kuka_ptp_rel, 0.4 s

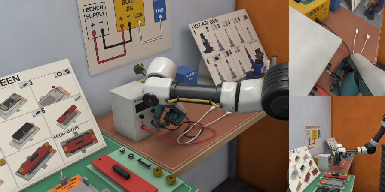R joints 17 20 73 -4 -89 119, 454 -461 33, 33 14 -93, -45 -84 -29, 0, tips 20 35 107, 19 54 108, 7 45 62, -10 43 56, -22 42 51. Torso joints 439. Base. Camera 228 352 514, 29 -87 -40, -96 -28 -9

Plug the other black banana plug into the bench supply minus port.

PTP_REL {A1 1.46, A2 0.06, A3 -2.20, A4 -0.08, A5 0.86, A6 -0.43}
